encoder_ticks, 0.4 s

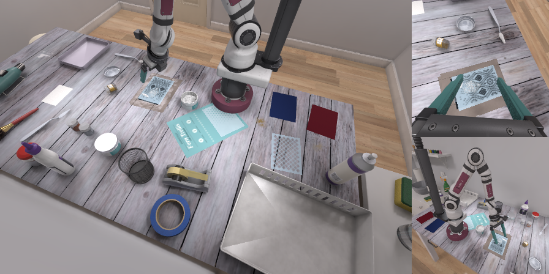R joints 62 24 143 -116 28 -33, 66 -330 75, -19 -47 -86, -94 35 1, 80. Camera 565 84 584, -50 -17 -85, -35 94 2
2759,2326,3672,732,2368,1671,80

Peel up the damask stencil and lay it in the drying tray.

2758,2375,3677,606,2381,1806,80
